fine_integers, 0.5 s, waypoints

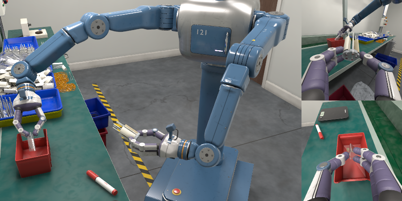R 721 -470 103, 59 52 -61, 65 -76 -1, 7, tips 0 -14 145, 12 11 147, -12 10 146. L 623 -119 111, 0 -100 0, -100 0 0, 35, tips 0 26 145, 12 -27 147, -12 -25 147. Camera 1336 231 668, -81 -34 -47, -39 92 0
72068,-46961,10251,-24079,-8900,-11726,709,0,-1358,14526,1152,1140,14670,-1151,983,14650,62308,-11858,11083,12097,-12096,12047,3466,0,2578,14529,1152,-2667,14686,-1151,-2531,14651

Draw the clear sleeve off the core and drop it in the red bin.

72165,-46957,9970,-24148,-8901,-11759,0,0,-986,14389,1151,751,14525,-1151,770,14595,62220,-11825,11068,12083,-12078,12032,1996,0,1893,14373,1151,-2075,14572,-1151,-2050,14552
